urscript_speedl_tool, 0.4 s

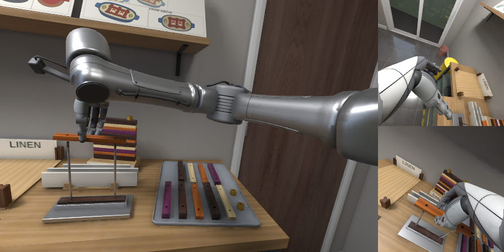R -270 152 472, -17 99 1, -22 -5 97, 19, tips 16 32 134, 24 67 135, 7 67 134, -11 66 131. L -371 16 163, -12 59 80, 86 -33 38, 104, tips 9 10 133, 25 -112 135, 7 -113 135, -11 -113 131. Base. Camera 386, 2 21 98, 100 -9 0

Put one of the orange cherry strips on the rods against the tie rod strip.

speedl(in_tool([-0.002, -0.002, 0.017, -0.02, 0.01, 0.02]), a=5) # right
rq_move(245) # right
set_thumb([0.000, -0.003, 0.000]) # right
set_index([0.000, 0.000, 0.000]) # right
set_middle([0.000, 0.000, 0.000]) # right
set_ring([0.000, 0.000, 0.000]) # right
speedl(in_tool([0.000, 0.000, 0.000, 0.00, 0.00, 0.00]), a=5) # left
rq_move(0) # left
set_thumb([0.000, 0.000, 0.000]) # left
set_index([0.000, 0.000, 0.000]) # left
set_middle([0.000, 0.000, 0.000]) # left
set_ring([0.000, 0.000, 0.000]) # left
set_base([0.000, 0.000, 0.000])
